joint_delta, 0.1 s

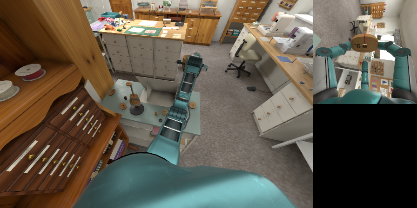R joints 46 55 78 7 -89 40, 560 -547 1160, 41 -88 -24, -39 -41 82, 68, tips 0 -46 152, 38 22 152, -31 18 151. Torso joints 653. Base. Head -24 52. Camera 99 -31 1541, 56 -25 -79, -41 -91 0

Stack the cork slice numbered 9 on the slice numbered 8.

R470507526559523646485t500506499i493496499m499500499 B500500500
